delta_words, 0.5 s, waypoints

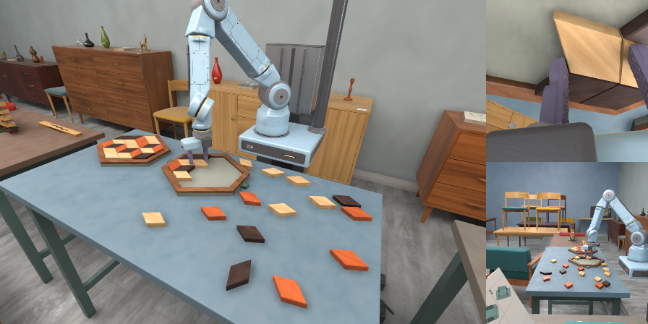R -138 428 796, 0 100 0, -85 0 -53, 47. Base. Camera 469, 1 49 87, 100 -2 0

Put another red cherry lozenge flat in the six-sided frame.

R right 8 up 11 near 3 ccw 4 open 5
